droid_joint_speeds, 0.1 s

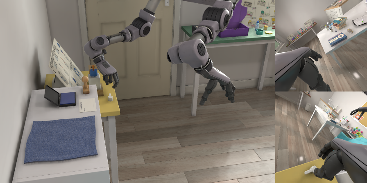R joints 21 12 71 49 -98 -96, 473 -269 835, 0 1 -100, -9 100 1, 38, tips 15 20 125, 23 73 125, 5 73 125, -11 40 66, -27 38 60. L joints 65 7 21 -22 -113 137, 589 424 1050, 3 1 -100, 84 -55 2, 96, tips 15 12 123, 26 -105 124, 5 -106 125, -16 -106 122, -40 -102 103. Torso joints 643. Base. Camera 1532 889 1649, -65 -59 -48, -67 74 -1

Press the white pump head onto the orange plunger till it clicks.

[0.54, -0.12, -1.30, -0.23, 0.36, -0.78, 0.61, 0.000, 0.000, 0.000, 0.000, 0.000, 0.000, 0.000, 0.000, 0.000, 0.000, 0.000, 0.000, 0.000, 0.000, 0.000, 0.00, 0.00, 0.00, 0.00, 0.00, 0.00, 0.00, 0.000, 0.000, 0.000, 0.000, 0.000, 0.000, 0.000, 0.000, 0.000, 0.000, 0.000, 0.000, 0.000, 0.000, 0.000, 0.000, 0.000, 0.000, 0.00]
